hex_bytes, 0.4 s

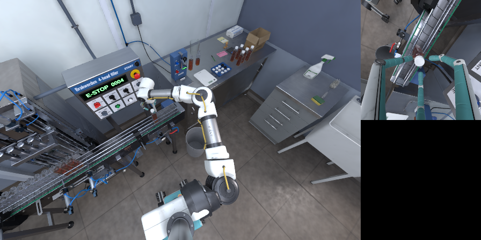R -225 903 634, -8 99 11, -58 -14 80, 54, tips 0 -33 199, 29 16 199, -29 17 199. Base. Camera 1998, 0 86 51, 100 0 0

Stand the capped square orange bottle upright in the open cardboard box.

7FB7EA8AB809802801B05800800800800800800800800800800800800
